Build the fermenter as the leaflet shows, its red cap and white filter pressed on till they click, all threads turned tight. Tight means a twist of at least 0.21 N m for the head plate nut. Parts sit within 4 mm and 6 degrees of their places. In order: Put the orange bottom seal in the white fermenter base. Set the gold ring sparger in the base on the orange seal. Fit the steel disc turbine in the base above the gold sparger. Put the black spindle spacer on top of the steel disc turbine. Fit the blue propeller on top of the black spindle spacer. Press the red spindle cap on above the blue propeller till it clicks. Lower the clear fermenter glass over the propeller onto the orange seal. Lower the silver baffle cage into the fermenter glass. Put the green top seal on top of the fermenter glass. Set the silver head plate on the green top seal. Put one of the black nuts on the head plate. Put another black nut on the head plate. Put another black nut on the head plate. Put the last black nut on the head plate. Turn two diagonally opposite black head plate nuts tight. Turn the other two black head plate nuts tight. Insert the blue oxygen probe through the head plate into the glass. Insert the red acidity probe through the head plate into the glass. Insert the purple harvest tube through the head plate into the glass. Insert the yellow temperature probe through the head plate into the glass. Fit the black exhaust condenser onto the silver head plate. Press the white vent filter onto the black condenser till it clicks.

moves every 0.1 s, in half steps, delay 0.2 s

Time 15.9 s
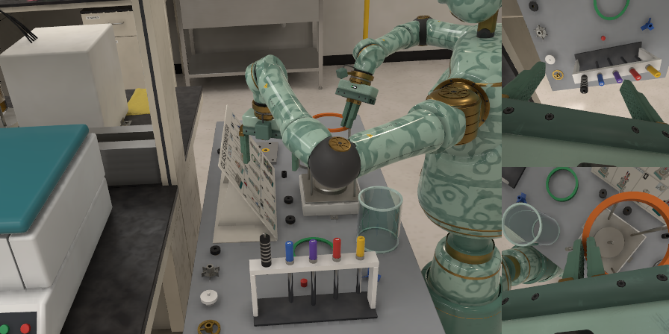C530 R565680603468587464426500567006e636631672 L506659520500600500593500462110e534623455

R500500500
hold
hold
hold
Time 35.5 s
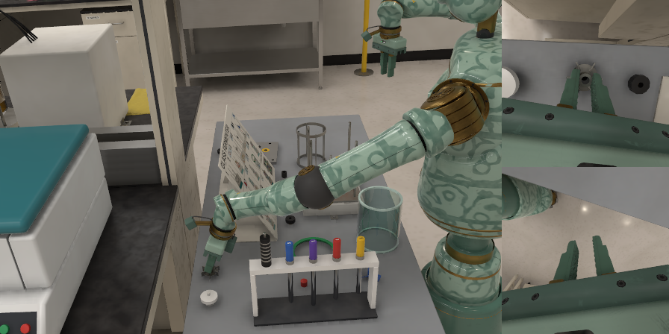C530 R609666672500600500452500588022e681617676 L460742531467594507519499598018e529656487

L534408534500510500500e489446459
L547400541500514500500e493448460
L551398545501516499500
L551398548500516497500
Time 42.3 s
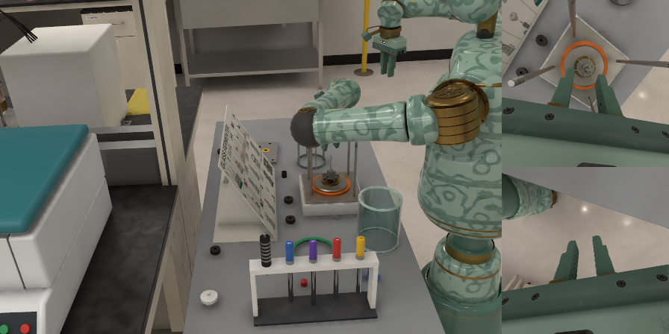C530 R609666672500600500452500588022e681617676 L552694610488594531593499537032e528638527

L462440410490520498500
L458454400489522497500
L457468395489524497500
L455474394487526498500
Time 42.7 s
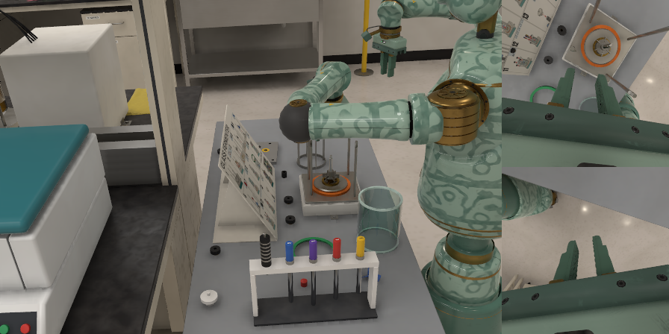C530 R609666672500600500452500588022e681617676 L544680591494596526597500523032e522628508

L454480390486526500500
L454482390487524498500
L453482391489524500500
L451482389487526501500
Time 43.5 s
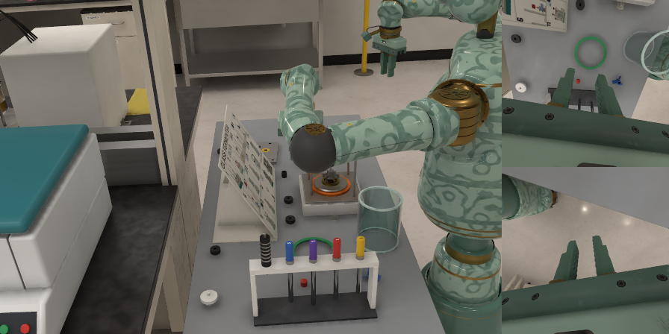C530 R609666672500600500452500588022e681617676 L522671541502600510598500483032e528623465

L455482394489524502500
L458484402489522502500
L467486424491516503500
L478490450494510503500
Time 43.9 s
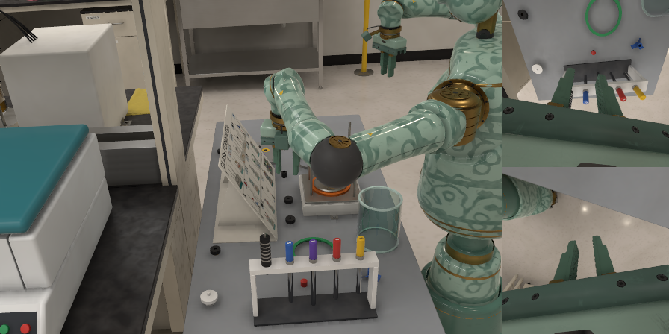C530 R609666672500600500452500588022e681617676 L514667521501600503595500467032e537622451

L489496477496506501500
hold
hold
hold
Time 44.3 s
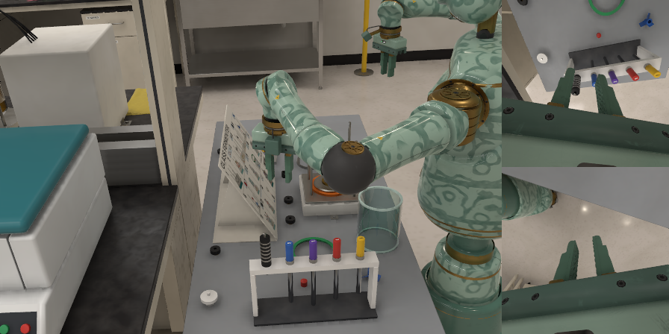C530 R609666672500600500452500588022e681617676 L511666515500600500593500462032e539622448

B500498502
B501493509
B503485519
B504476528
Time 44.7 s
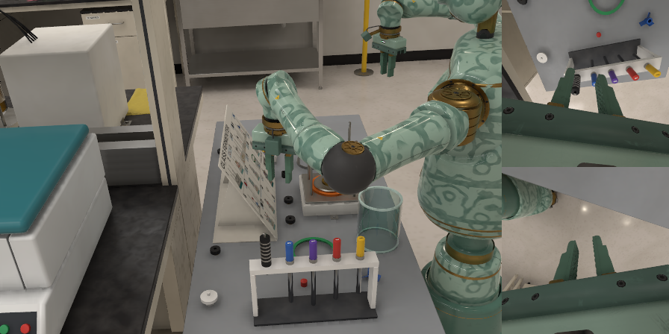C530 R608666673500600500451500587022e680617678 L512666514500600500593500464032e541622448

B505469537
B506463545
B508457552
B509452559
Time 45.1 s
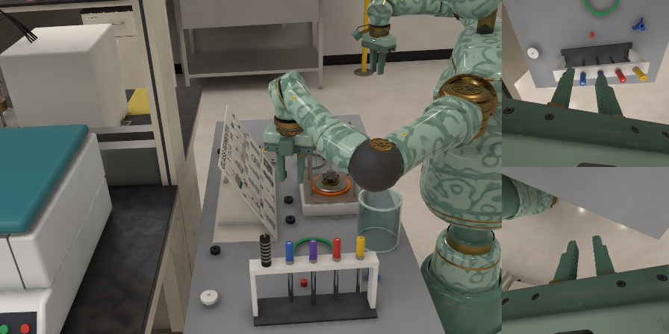C530 R599666681500600500442500581022e670617694 L521666512500600500597500474032e557622450

B510448564
B511445567
B512443569
B512443570
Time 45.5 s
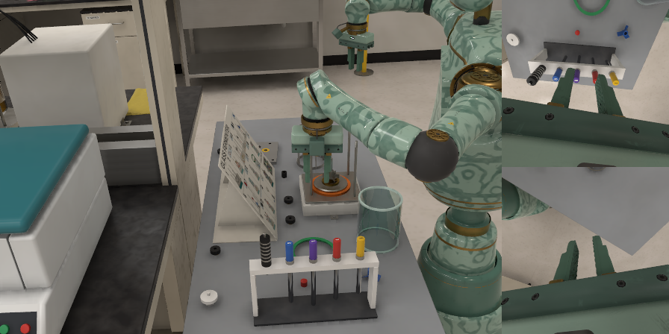C530 R580666692500600500427500568022e647617718 L537666512500600500600500494032e584622457

B511443570
B511445568
B511447565
B509451559
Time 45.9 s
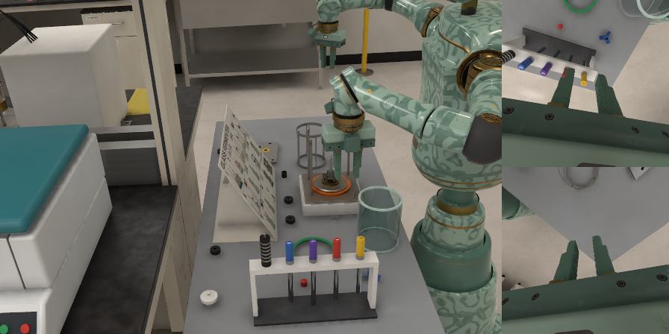C530 R555666700500600500413500549022e617617740 L556666515500600500598500518032e612622471

B508455555
B507461548
B506467540
B504474531
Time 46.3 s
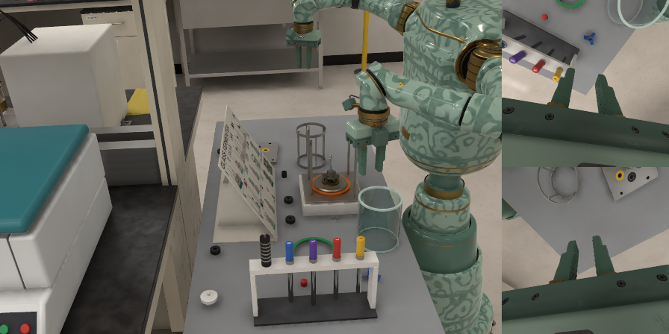C530 R539666703500600500407500536022e591617752 L567666519500600500595500532032e631622486

B503483521
B502491511
hold
hold
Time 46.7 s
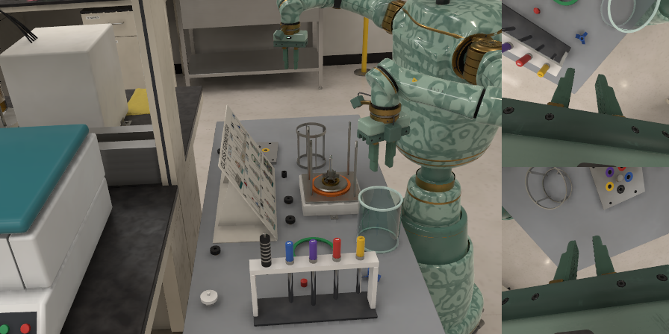C530 R531666703500600500404500529022e579617756 L571666521500600500592500539032e638622494

hold
hold
hold
R498510489500512500523
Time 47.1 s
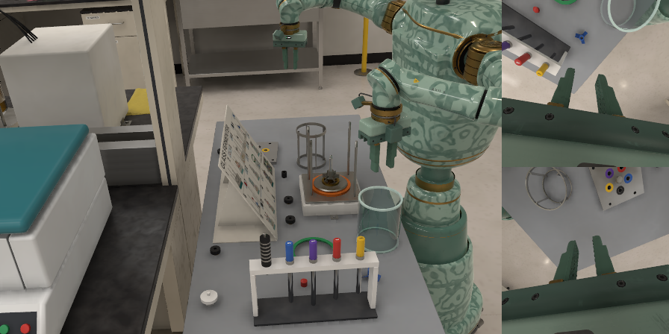C530 R531666702500600500404500529022e579617755 L571666521500600500592500538032e638622494

R495526472500526500500
R490554454500542500500
R486578442500556500500
R484592436499564501500
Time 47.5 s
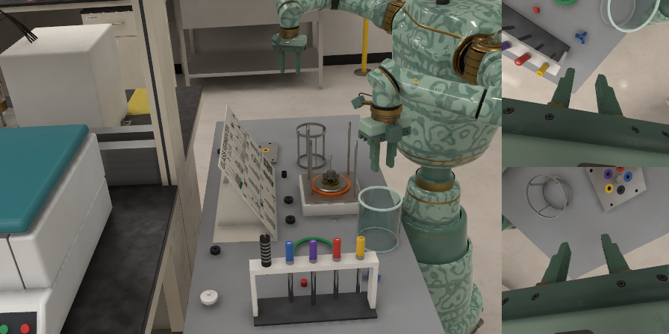C530 R529673697500600500412500547045e575619753 L572666521500600500592500538032e638622494

R484598433499566501500
R487600433499566501500
R487598433499566501500
R485600432499566501500
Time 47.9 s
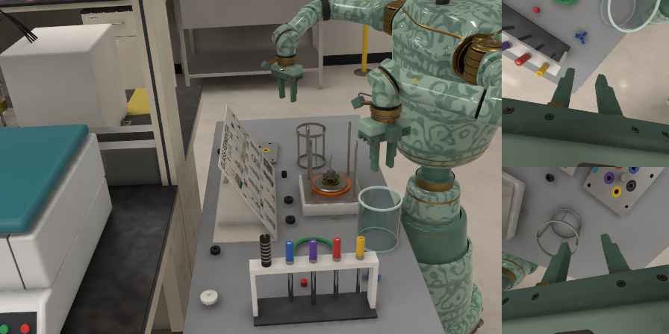C530 R526694682500600500445500583045e563628743 L571666521500600500592500538032e638622494

R484600430499566501500
R485600432499566501500
R485598434499566501500
R485596437499562501500
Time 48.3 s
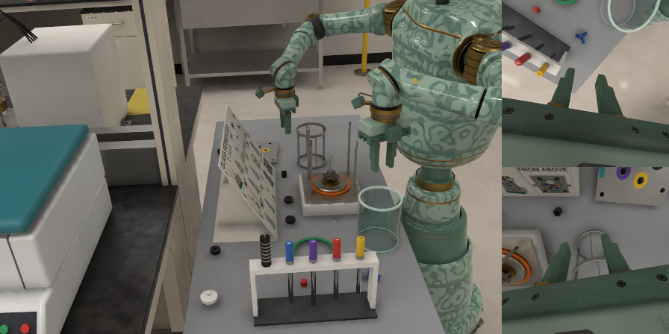C530 R522716667501600500492500600045e555643728 L571666521500600500592500538032e638622494

R486586444500554503500
R491566462501538501500
R497546476499522501500
R498524489499510501500
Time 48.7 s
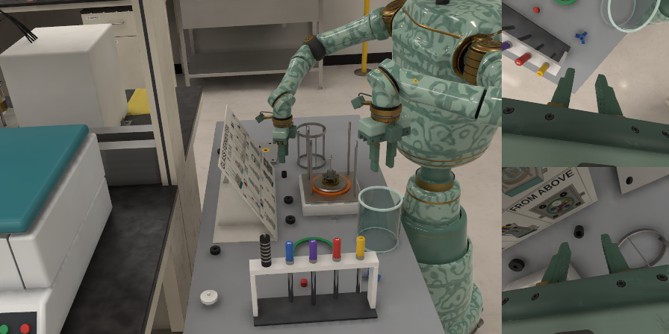C530 R519735656501600501532499595045e553656714 L571666521500600500592500538032e638622494

hold
hold
hold
R501518501501500501500
R503536503
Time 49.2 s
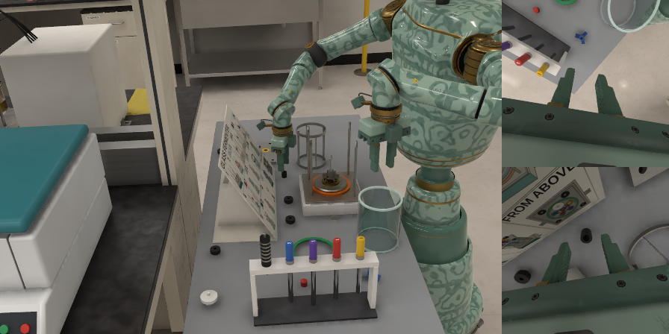C530 R519738654500600500536500593045e554658712 L571666521500600500592500538032e638622494

R501538501
R500530500
R501516501
hold
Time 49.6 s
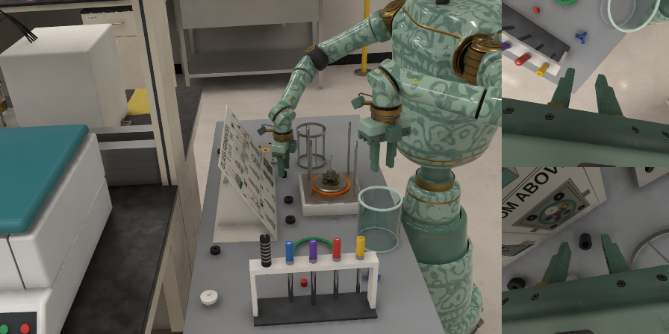C530 R519745655500600501536499593045e555662709 L571666521500600500592500538032e638622494

hold
hold
R500500500500500500460
R500500500500500500460
R500498500500500500460
